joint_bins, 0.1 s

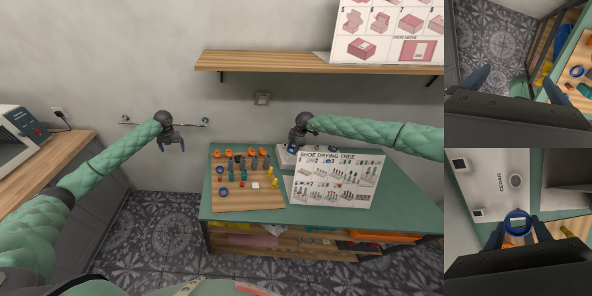R joints 81 51 -102 87 -95 71 -61, 837 -380 977, -1 0 -100, -99 -16 1, 56. L joints 39 45 -41 102 58 -103 41, 760 329 1006, 0 0 -100, 6 -100 0, 110. Torso joints 874. Base. Camera 148 5 1637, 71 5 -70, 6 -100 0

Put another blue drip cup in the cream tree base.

128 127 127 118 132 127 118 120 128 128 128 128 128 128 128 255 128 128 128 128
